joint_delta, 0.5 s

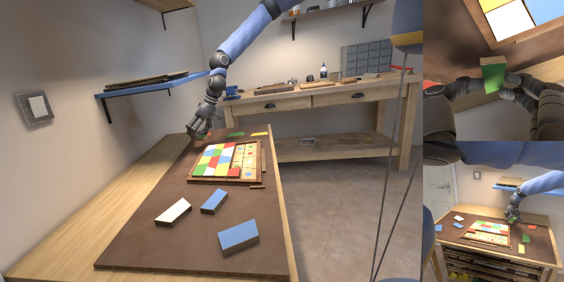R joints 74 75 -106 106 -35 -33 60, 723 -594 78, 49 -15 -86, 61 76 22, 30, tips 0 -28 159, 15 28 160, -15 21 158. Torso joints 904. Base. Camera 718 420 388, -6 -94 -32, -98 11 -16

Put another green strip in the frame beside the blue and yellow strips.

R462616483527619742051485t500505497i500493498m500500500 B500500501
